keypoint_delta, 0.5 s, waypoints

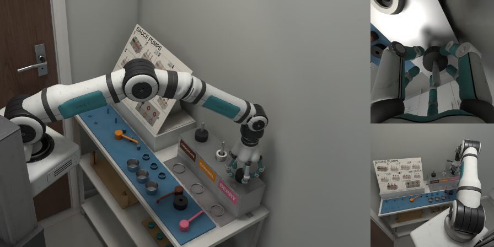R 310 1165 1148, 0 100 0, 60 0 -80, 58, tips 0 -37 147, 36 -13 147, 24 29 147, -19 32 147, -35 -10 146. Base. Camera 1330, 6 64 77, 100 -9 0

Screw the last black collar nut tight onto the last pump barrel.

R453474473463501495539500507t500489500i512497500m505512500r491508500l488495500 B500500500
